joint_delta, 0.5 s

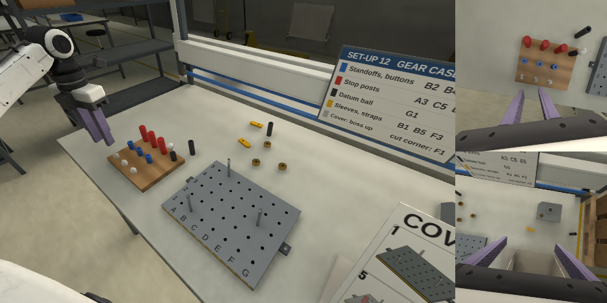R joints 125 62 -90 109 -78 106 -116, 432 -319 321, 27 -8 -96, -29 -96 -1, 128. L joints 56 69 -34 77 73 -110 1, 443 546 130, 0 -1 -100, 3 -100 1, 37. Torso joints 374. Base. Camera 147 31 500, 69 27 -67, 37 -93 0

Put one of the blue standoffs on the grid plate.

R489522490512472488491500 L615327426209357585377500 T501 B500500500
